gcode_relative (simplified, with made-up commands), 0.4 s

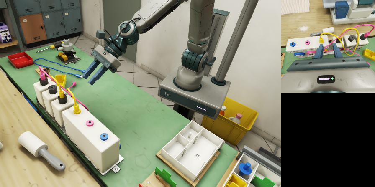R 580 -253 1088, 72 -27 -64, -30 -95 8, 32. Camera 1013 182 1502, -70 -35 -62, -51 86 9

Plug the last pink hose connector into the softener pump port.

G91 G1 X-20.2 Y-38.2 Z-5.6 A-1.2 B9.3 C6.1 S35.0
